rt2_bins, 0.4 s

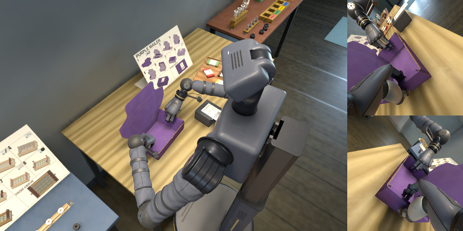R 437 -178 55, 18 6 -98, 1 100 6, 25, tips 15 28 124, 23 68 125, 6 67 125, -10 41 59, -22 41 54. L 444 59 44, 19 8 -98, 0 100 8, 3, tips 13 -37 123, 21 -56 123, 5 -56 123, -10 -43 56, -22 -41 51. Base. Camera -32 545 1161, 34 -53 -78, -85 -53 0

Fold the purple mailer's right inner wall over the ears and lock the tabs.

0 128 126 127 126 128 128 255 130 148 120 127 119 125 128 119 124 128 128 129 128 128 129 128 128 128 128 128 128 255 128 128 128 128 128 128 128 128 128 128 128 128 128 128 128 128 128 128
